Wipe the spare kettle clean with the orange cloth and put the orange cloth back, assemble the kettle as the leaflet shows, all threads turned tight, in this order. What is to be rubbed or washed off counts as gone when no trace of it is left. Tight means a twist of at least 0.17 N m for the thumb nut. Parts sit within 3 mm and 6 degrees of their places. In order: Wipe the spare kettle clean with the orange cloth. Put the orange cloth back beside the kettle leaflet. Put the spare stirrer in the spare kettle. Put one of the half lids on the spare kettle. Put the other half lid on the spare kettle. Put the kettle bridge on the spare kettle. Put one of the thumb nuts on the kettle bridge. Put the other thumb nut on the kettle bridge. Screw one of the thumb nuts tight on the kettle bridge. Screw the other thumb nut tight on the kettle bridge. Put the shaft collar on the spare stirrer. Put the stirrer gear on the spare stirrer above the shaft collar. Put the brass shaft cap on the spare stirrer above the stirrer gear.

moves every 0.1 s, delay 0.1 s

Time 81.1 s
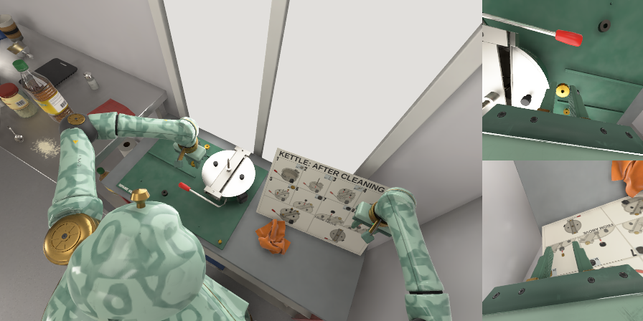C559 R600705307500600501413500550038e595654234 L461714372501600501414500551023e392638358

L528479462
L529486461
L526495465
L522502470
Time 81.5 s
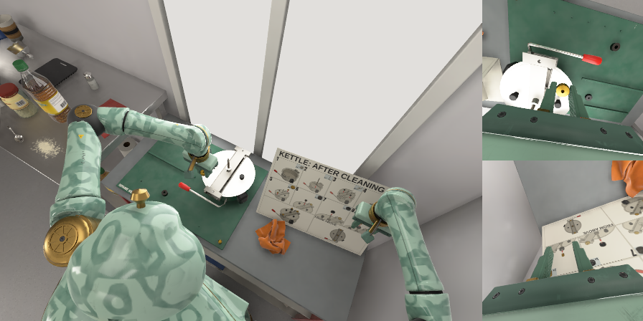C559 R600705307500600501413500550038e595654234 L473706355500600501414500551023e404632360

L516507478
L509510487
L504510494
L501507498
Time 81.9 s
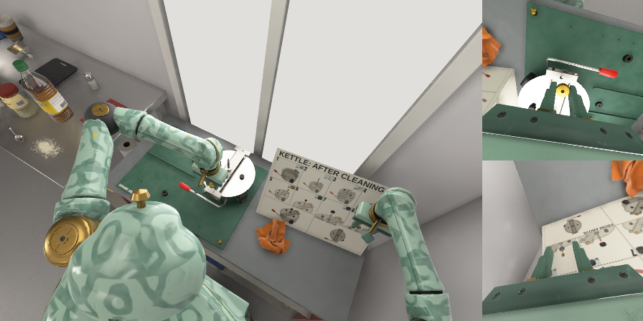C559 R600705307500600501413500550038e595654234 L479710347500600500414500551023e410634361

L500503499
hold
hold
hold
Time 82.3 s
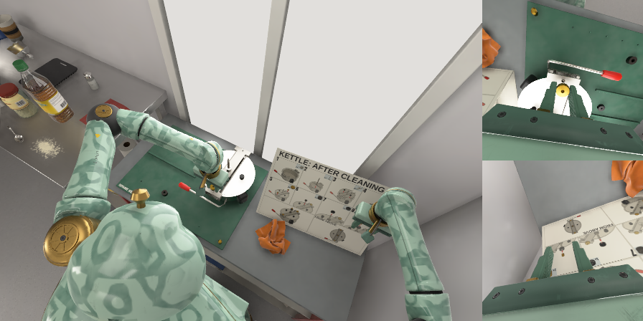C559 R600705307500600501413500550038e595654234 L479711347501600500414500551023e410634361

hold
L498506498
L496513496
L497513497
L499510499
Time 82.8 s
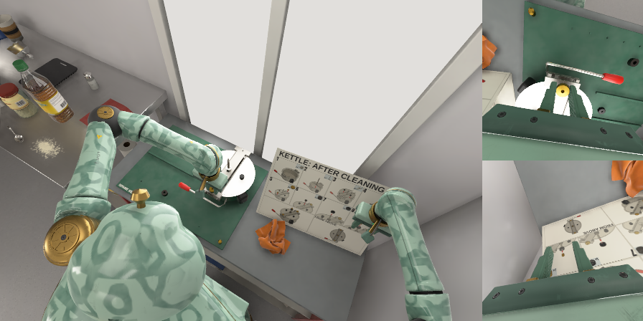C559 R600705307500600501413500550038e596654234 L478716346500600500414500551023e410637361

L499508499
L499508499
hold
hold
hold
